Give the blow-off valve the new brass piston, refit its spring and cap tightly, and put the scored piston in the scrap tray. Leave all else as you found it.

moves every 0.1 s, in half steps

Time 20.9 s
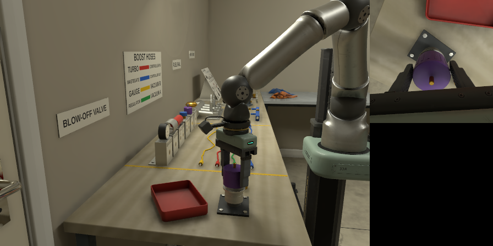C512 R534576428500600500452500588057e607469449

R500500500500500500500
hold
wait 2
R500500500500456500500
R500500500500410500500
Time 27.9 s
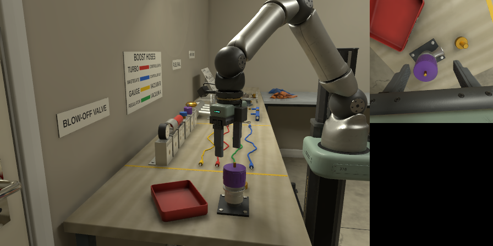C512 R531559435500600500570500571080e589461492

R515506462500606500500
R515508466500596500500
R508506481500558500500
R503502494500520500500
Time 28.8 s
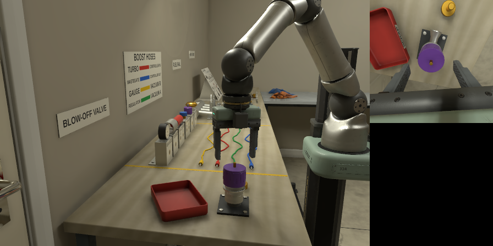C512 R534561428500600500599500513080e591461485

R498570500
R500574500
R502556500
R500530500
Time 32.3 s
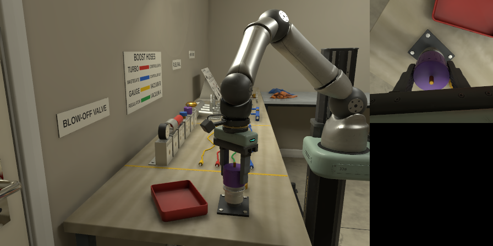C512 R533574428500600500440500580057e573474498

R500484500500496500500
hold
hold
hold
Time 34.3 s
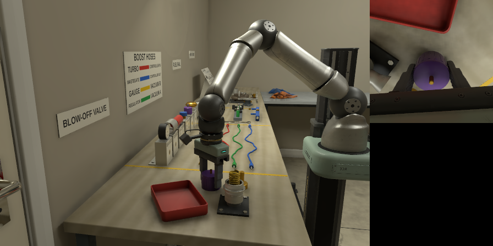C512 R521592457500600500445500583057e569480513

hold
hold
R500500500500500500517
hold
hold
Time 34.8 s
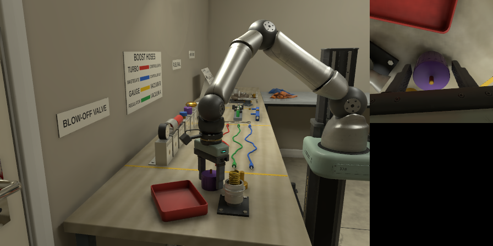C512 R521592457500600500445500583074e569480513

hold
R500478500
R500438500
R503406492
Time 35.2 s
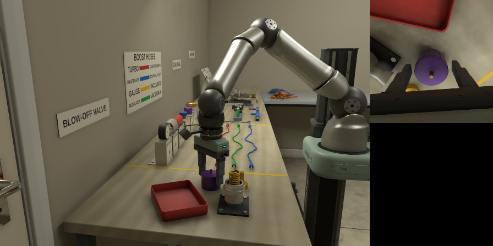C512 R521585457500600500445500583074e571477514

R509398479
R518408458500500498480
R528426435
R537448416500500500500e511486461
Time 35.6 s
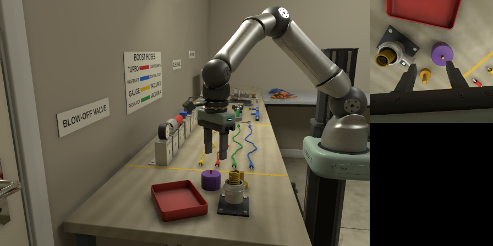C512 R524565449500600500445500583054e579469510

R542472405
R537498412
R529522431
R517526460
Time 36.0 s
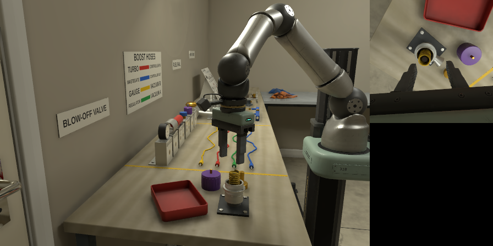C512 R533564430500600500445500583054e578470500

R508514483
hold
hold
hold
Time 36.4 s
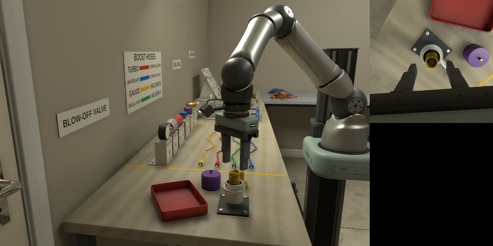C512 R534566428500600500445500584054e577470499

R500524502
R502548502
R502550500
R500538500
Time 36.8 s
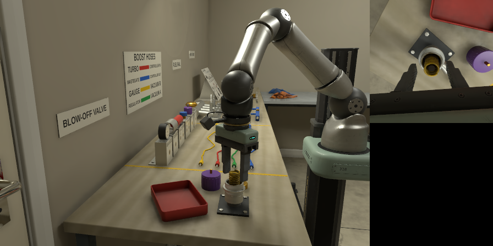C512 R534574428500600500445500583054e574473498

R500522500
R500506500
hold
R500500500500500500463
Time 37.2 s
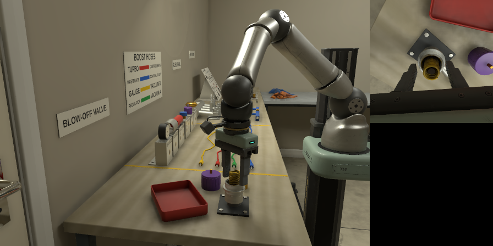C512 R534576428500600500445500583053e574474497

R500500500
hold
hold
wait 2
R500482500
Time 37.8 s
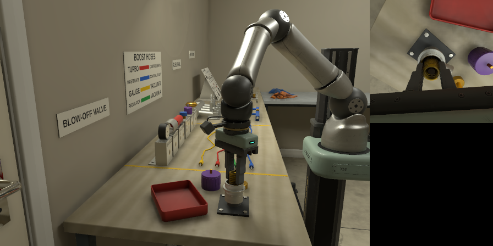C512 R534576429500600500445500583027e574474497

R500462500
R500444500
R504436502
R528438516
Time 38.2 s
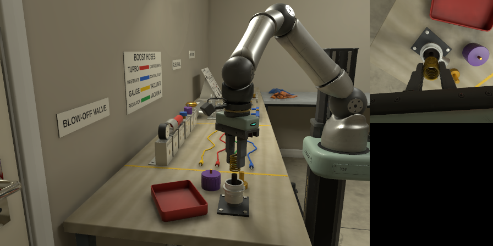C512 R535563429500600500445500583027e578469499

R555452529e551456531
R572494537
R576536540
R566566535
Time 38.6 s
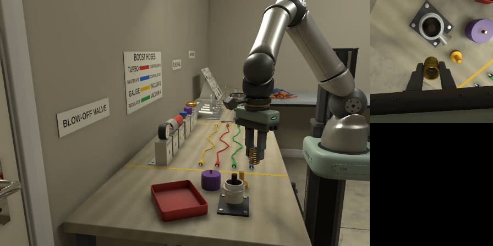C512 R550565437500600500445500583027e588461505

R553582529
R536594519
R521594511
R509572505
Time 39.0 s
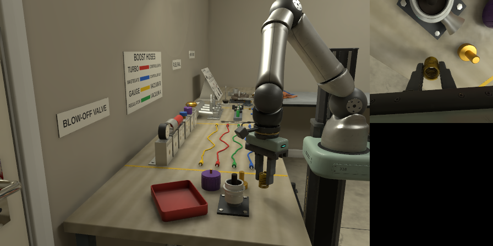C512 R557585441500600500445500583027e584464502

R504544502
R500524500
R498516500
R500510500
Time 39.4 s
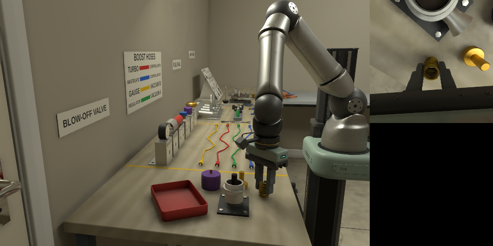C512 R557590441500600500445500583027e581467500

hold
hold
R500502500500500500527
hold
hold
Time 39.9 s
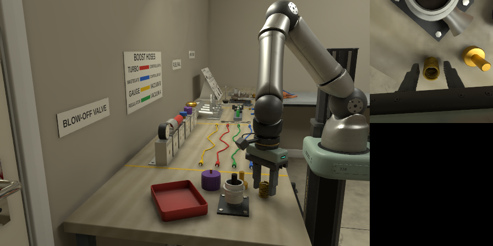C512 R557591441500600500445500583055e581467500

hold
R500490500
R500474500
R500454500
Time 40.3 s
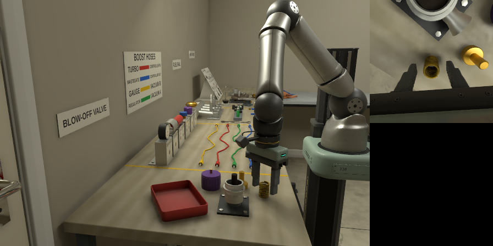C512 R557588441500600500445500583054e582466501

R500438500
R485428492
R460426479
R436438466500500500486
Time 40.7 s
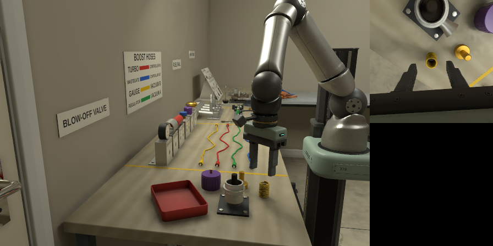C512 R553573439500600500445500583054e588461504

R419460457
R417482457
R426496460e448546479
R451502474e464534485
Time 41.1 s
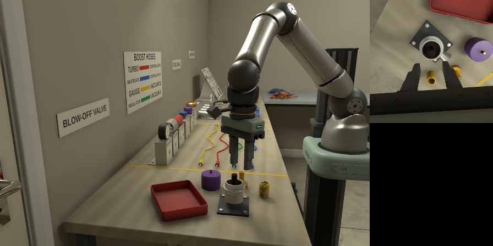C512 R536567430500600500445500583040e578469500

R479504489
hold
hold
R500518500
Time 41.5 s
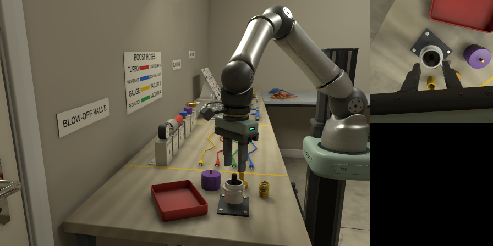C512 R534568428500600500445500583040e576471499

R500536500
R500540500
R500532500
R500518500
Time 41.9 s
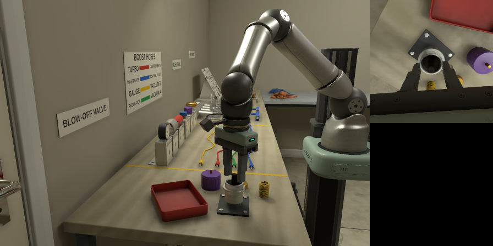C512 R533575428500600500445500583040e574474497

hold
hold
R500500500500500500467
hold
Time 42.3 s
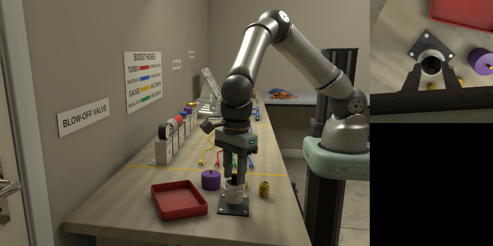C512 R533576428500600500445500583023e573474497

hold
hold
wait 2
R500454500
R494416501
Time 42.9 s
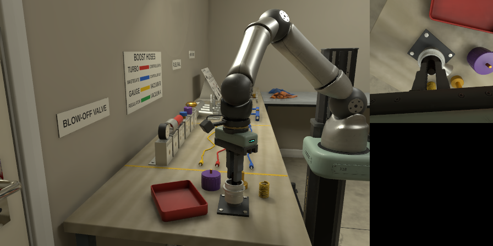C512 R533573428500600500445500583014e575473498

R459432505
R419474506
R398504507
R398516509
